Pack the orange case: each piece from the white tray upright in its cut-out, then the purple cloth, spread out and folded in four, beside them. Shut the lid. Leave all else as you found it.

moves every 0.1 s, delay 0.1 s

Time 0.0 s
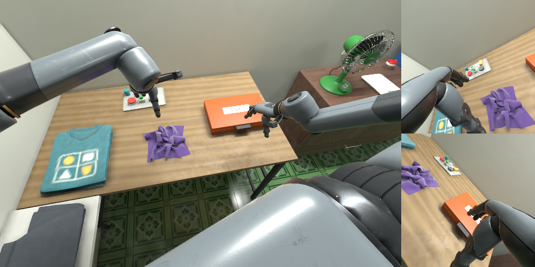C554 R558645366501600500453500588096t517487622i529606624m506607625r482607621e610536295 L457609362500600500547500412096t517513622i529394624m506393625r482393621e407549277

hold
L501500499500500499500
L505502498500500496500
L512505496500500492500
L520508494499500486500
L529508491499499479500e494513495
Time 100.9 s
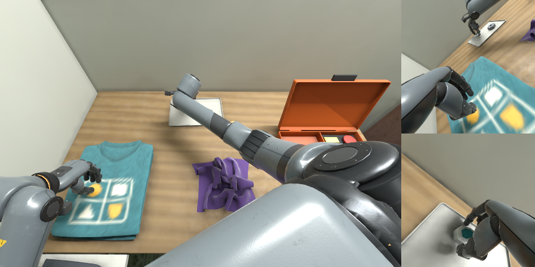C554 R487657410500600501501499600026t517516624i526572625m506544575r487540566e540606313 L418631300500600500486500401014t517469624i525438625m506438625r486437621e413612191

R500500500t500504500i500493500
Rt499500500i500498499
Rt500505499i499494498m500500499
Rt501511498i499490497m500500497r500500497
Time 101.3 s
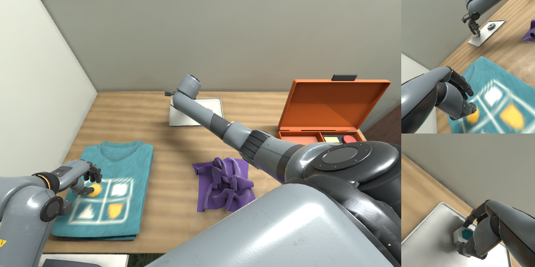C554 R487657410500600502501498600021t517518624i525567626m506544575r487540566e540606313 L418631300500600500486500401014t517469624i525438625m506438625r486437621e414612191

Rt502515497i499487496
R500492500m500500497r500500497
R500479500t502514498i499486496m500500497r500500497
R507469496500501500500m500500497r500500497
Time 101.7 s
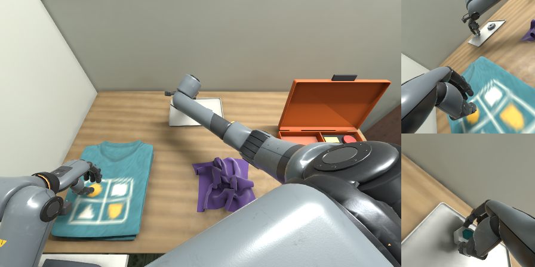C554 R487657410500600502501498600019t516519623i525566625m506544572r487540564e541606313 L418631300500600500486500401014t517469624i525438625m506438625r486437621e414612191

R518465489499502500500m500500497r500500497
R530473481499503500500e530508490
R540487475499504500500m500500497r500501497
R546498471499504499500
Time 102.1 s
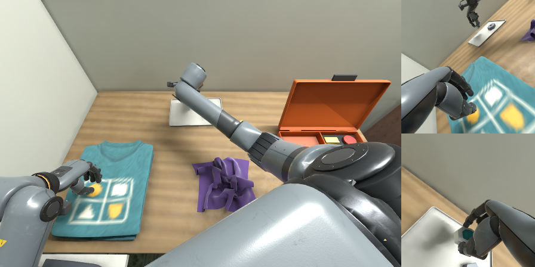C554 R494643406500600502504498600019t516519623i525566625m506544568r487540560e549608311 L418631300500600500486500401014t517469624i525438625m506438625r486437621e414612191

R547501470499504499500m500500497
R547501471499505500500r500501499
R547502470498505500500
R548502470498505499500
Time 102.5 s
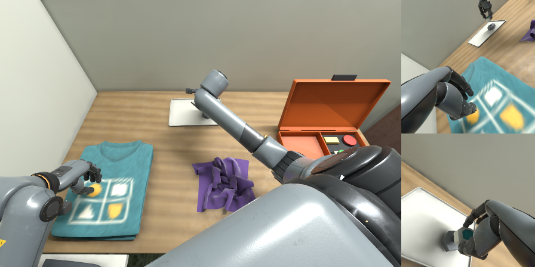C554 R513642393500600501510499599019t516519623i525566625m506544564r487541557e564613298 L418631300500600500486500401014t517469624i525438625m506438625r486437621e413612191

R547501470499505499500
R547501470499505499500e532498464
R547501470499504499500
R547501470499504500500
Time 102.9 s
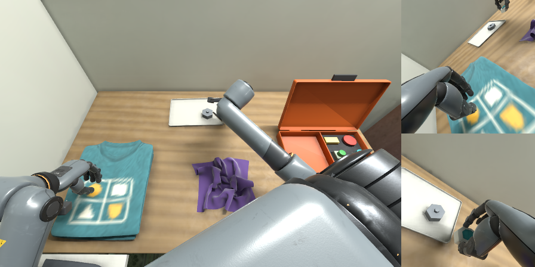C554 R533642380501600500517500599019t516519623i525566625m506544564r487542557e578614283 L418631300500600500486500401014t517469624i525438625m506438625r486437621e413612191

R548501469498505500500
R548501470498505499500
R547501470499505499500
R547501470499505500500t504514498m500501499r500501499
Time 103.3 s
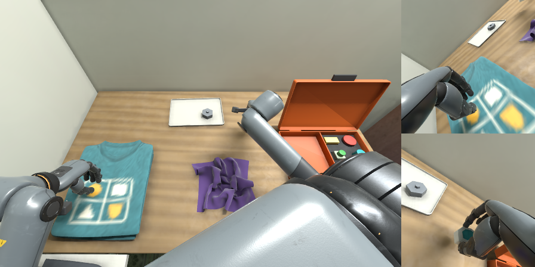C554 R553642367501600498523501597019t516519623i525566625m506544564r487542557e588611265 L418631300500600500486500401014t517469624i525438625m506438625r486437621e413612192

R548500472499505499500
R549501473499504499500
R549501474499504500500e511481463
R550500475499505500500
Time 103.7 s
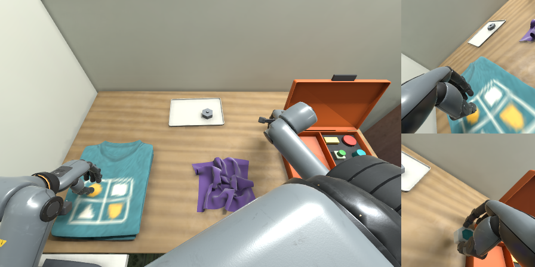C554 R574642354501600497529502596020t517519624i525566625m506545563r486543556e594605247 L418631300500600500486500401014t517469624i525438625m506438625r486437621e413612192

R550500477500505499500
R552501478500505499500
R552500478499505499500
R551500479499505500500
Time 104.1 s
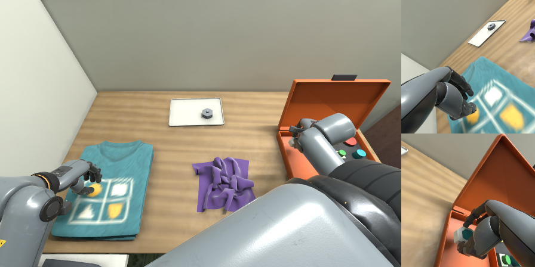C554 R596642344501600497536503593020t517519624i525566625m506545563r486543556e596597233 L418631300500600500486500401014t517469624i525438625m506438625r486437621e413612192

R552500480499505500500
R552500480499505499500e496495487
R552500480500504499500e489506492
R551501480499504499500e490507496
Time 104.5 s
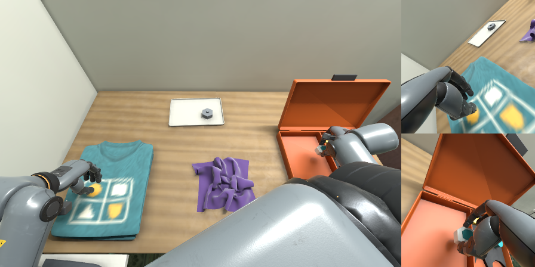C554 R618642335501600495542504591020t517519624i525566625m506545563r486543556e597591226 L418631300500600500486500401014t517469624i525438625m506438625r486437621e413612192

R551501480499505499500e494506500
R551501480499505500500e497506503
R551501480499505500500
R547502482499504499500
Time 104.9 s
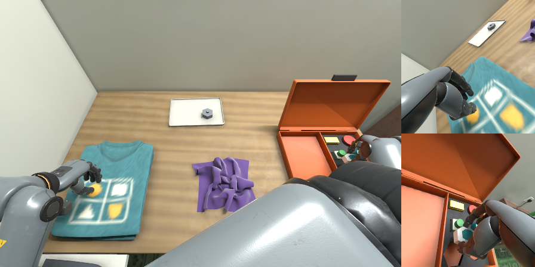C554 R640642327500600494548505588020t517519624i525566625m506545563r486543556e594594225 L418631300500600500486500401014t517469624i525438625m506438625r486437621e414612191

R539505485500503499500
R525512490500503499500
R511519495
R502518499
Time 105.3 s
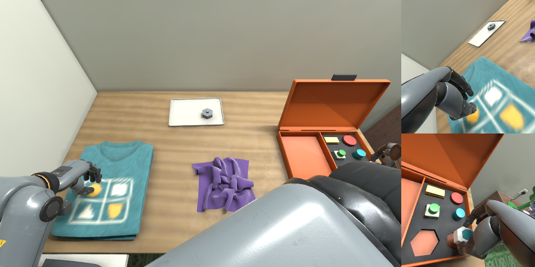C554 R657645321500600494552505585020t517519624i525566625m506545563r486543556e596592227 L418631300500600500486500401014t517469624i525438625m506438625r486437621e413612192

R499510500
hold
hold
Rt501514497i499487496
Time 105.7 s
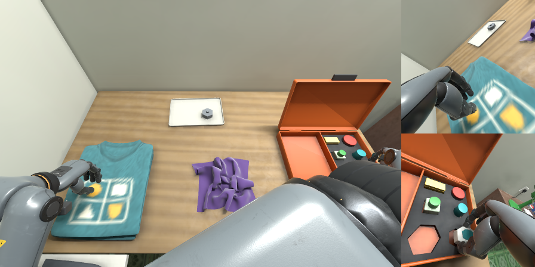C554 R658650320501600493553505585020t517519624i525566625m506545563r486543556e596594228 L418631300500600500486500401014t517469624i525438625m506438625r486437621e413612191

hold
hold
R499501502
R498503503499500500500
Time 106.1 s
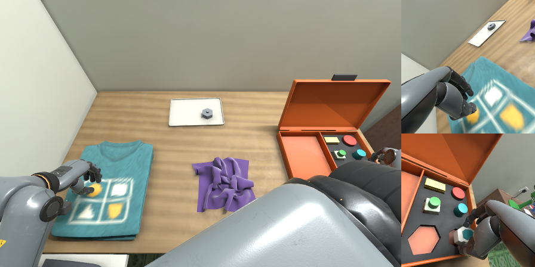C554 R658650320501600494553505585019t516520623i525566625m506545563r486543556e596594228 L418631300500600500486500401014t517469624i525438625m506438625r486437621e413612191

R498504503
R499505502499501500500
R499505500
R500505499
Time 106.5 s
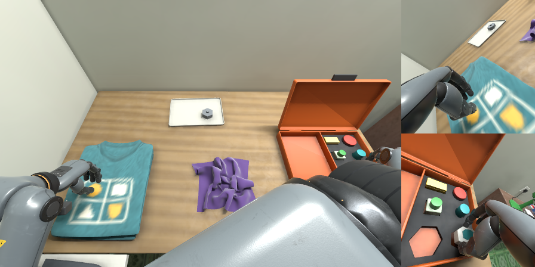C554 R657651321501600492553506584019t516520623i525566625m506545563r486543556e596595229 L418631300500600500486500401014t517469624i525438625m506438625r486437621e413612191

R500505499
R500505500
R500505500
R500500500t504514498
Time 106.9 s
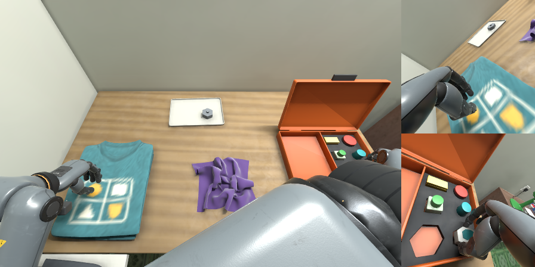C554 R657653321501600492554506584020t516519623i525566625m506545563r486543556e595596230 L418631300500600500486500401014t517469624i525438625m506438625r486437621e414612192

hold
hold
R500499500
hold
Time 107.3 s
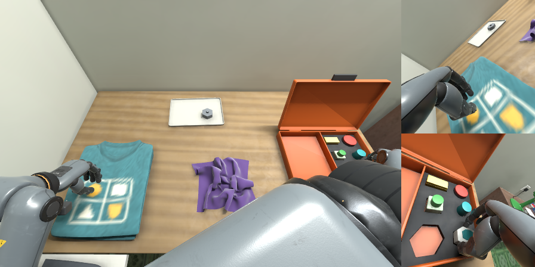C554 R657653321501600492554506584020t517519623i525566625m506545563r486543556e595596229 L418631300500600500486500401014t517469624i525438625m506438625r486437621e413612191

hold
hold
R499500500
hold
R499501500
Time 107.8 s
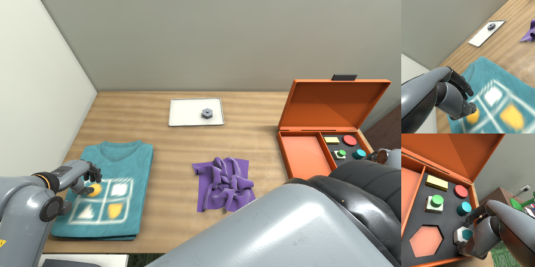C554 R657653321501600492554506584020t517519623i525566625m506545563r486543556e595596229 L418631300500600500486500401014t517469624i525438625m506438625r486437621e413612191

R499502500
R500503500
R500503500
hold
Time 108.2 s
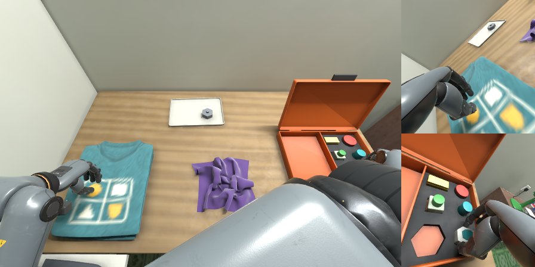C554 R657654321501600492554506584020t517519623i525566625m506545563r486543556e595596229 L418631300500600500486500401014t517469624i525438625m506438625r486437621e413612192

hold
hold
R500500500t501508499i500493499
R500501501t500501500i500499500
Rt500499500i500501500
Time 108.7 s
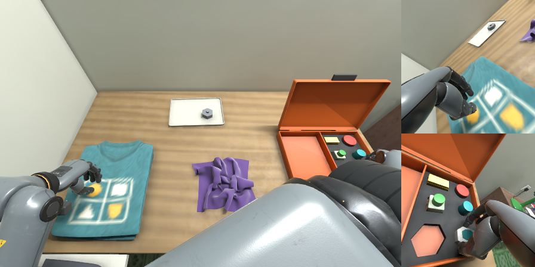C554 R657654321501600492554506584020t517519624i525566625m506545563r486543556e595596229 L418631300500600500486500401014t517469624i525438625m506438625r486437621e413612192

R501501501t500499500i500502500
R501500502t500499500i500502500
R501498502t500498500i500503500
R501491502t500493500i501512500m500499504r500499503
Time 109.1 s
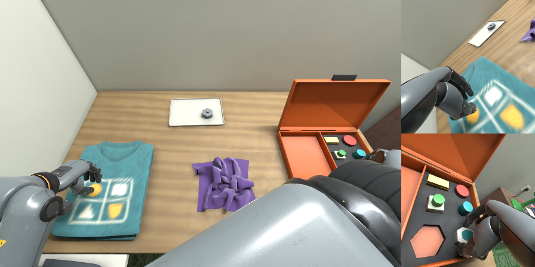C554 R657654322501600492554506584023t517516624i525567625m506545563r486543556e595596230 L418631300500600500486500401014t517469624i525438625m506438625r486437621e414612192

R501482502t501487500i502516500m500498507r500499505
R496476502500498500500t500485500i502518500m500498507r500499505
R488475503500496500500t500491500m500500506r500499506
R472483508501491500500t500498500m500501505r500499505
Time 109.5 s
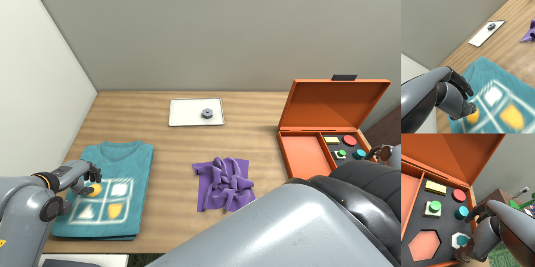C554 R656648323501600492553506585043t517504624i527584625m506543570r487542561e596594229 L418631300500600500486500401014t517469624i525438625m506438625r486437621e413612191

R455494514501486501500r500499504
R447499516501484501500i500501500
R446499516501483500500t500501500
R446500516501483501500
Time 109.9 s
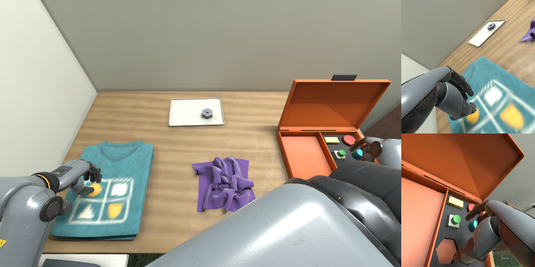C554 R639644328502600494536505593048t517502624i527589625m506544574r487540566e595593225 L418631300500600500486500401014t517469624i525438625m506438625r486437621e413612192

R446500516501483501500
R447500516501483501500
R446500516501483501500
R446499516501483501500
